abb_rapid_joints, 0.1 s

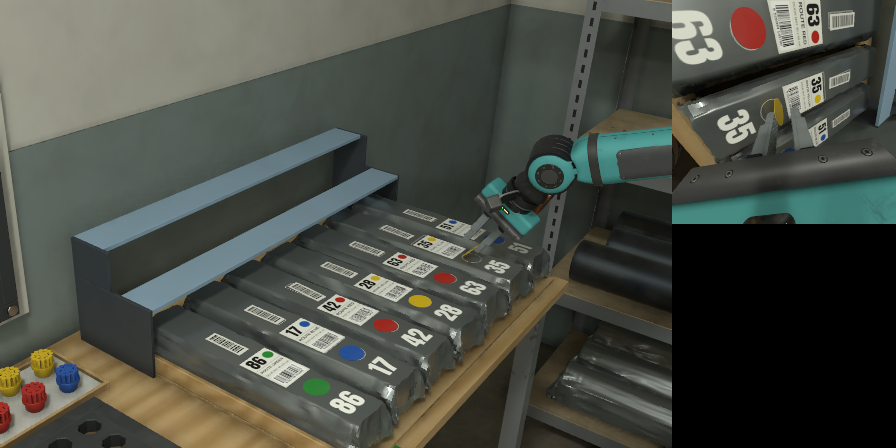R joints 6 -12 120 -10 40 107, 629 -83 108, 52 -16 -84, 80 -25 54, 20. Camera 509 1312 782, 25 -87 -43, -95 -30 5
MoveAbsJ [5.9,-12.3,120.4,-9.6,39.9,106.9], vmax, fine, tool0;
g_MoveTo 20.0;

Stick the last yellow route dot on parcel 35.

MoveAbsJ [6.1,-11.1,118.9,-7.9,43.8,105.4], vmax, fine, tool0;
